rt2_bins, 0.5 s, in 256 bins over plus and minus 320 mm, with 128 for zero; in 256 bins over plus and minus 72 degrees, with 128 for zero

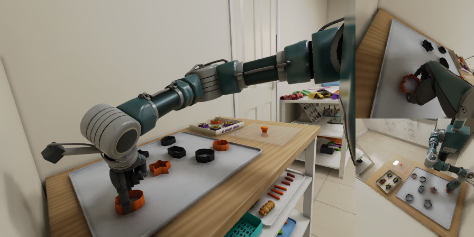R 481 137 888, 0 0 -100, 80 -60 0, 34, tips 15 12 124, 15 78 125, 6 43 74, -10 40 66, -22 39 59. Base. Camera 128 314 1147, 65 -73 -21, -75 -65 -12

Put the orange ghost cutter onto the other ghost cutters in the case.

0 128 128 137 128 128 128 210 129 133 128 128 123 127 128 128 126 128 128 126 128 128 127 128 128 128
